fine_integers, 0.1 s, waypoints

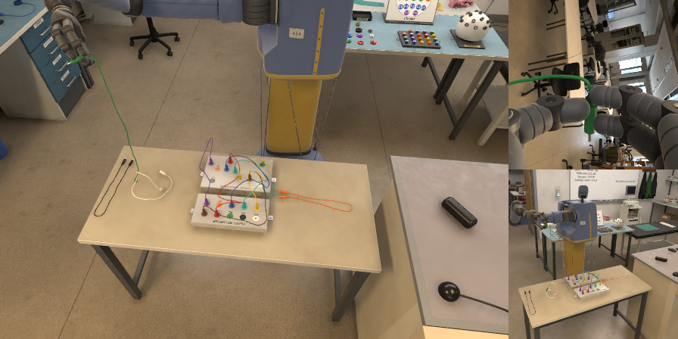R 733 -740 721, 85 48 -21, 31 -14 94, 1, tips 0 -15 160, 15 6 162, -15 11 160. Base. Camera 1591 -227 1249, -64 -1 -77, -1 100 0
73270,-74023,72060,13204,16730,15979,79,0,-1480,15956,1517,609,16154,-1517,1090,16032,0,0,0

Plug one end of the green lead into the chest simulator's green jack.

73269,-74051,72060,13101,16836,15959,0,0,417,14657,1517,-1091,15051,-1517,-410,15130,8,5,6
